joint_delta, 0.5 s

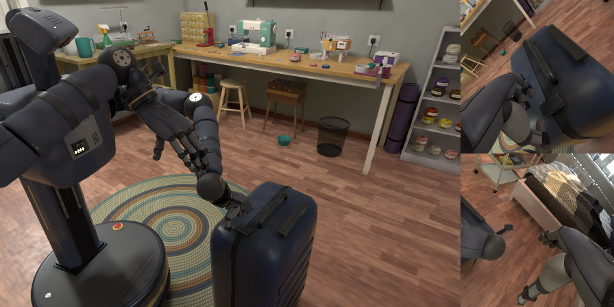R joints 108 34 -74 105 -105 100 -113, 526 -124 952, 0 0 -100, 100 0 0, 96, tips 15 -12 123, 21 106 124, 4 106 125, -13 107 122, -28 104 102. L joints 91 3 -112 67 75 -98 140, 597 56 640, 0 0 -100, -25 -97 0, 27, tips 16 -17 107, 16 -75 108, 6 -44 75, -10 -40 66, -21 -39 60. Torso joints 440. Camera 824 -573 1268, -33 81 -49, 93 37 -1

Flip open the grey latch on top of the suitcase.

L497499500498498502501499t500499499i500500500m500500500r500500500l500500500
